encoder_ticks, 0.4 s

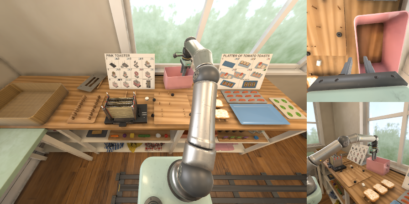R joints 14 54 18 44 -14 84 -98, 723 -92 992, 0 0 -100, 100 10 0, 34. Torso joints 474. Base. Camera 9 150 1481, 64 0 -77, 0 -100 0
2210,2662,2249,2548,1886,2999,938,34,474,0,0,2048

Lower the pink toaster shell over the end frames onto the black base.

2215,2671,2243,2614,1880,2926,947,34,474,0,0,2048
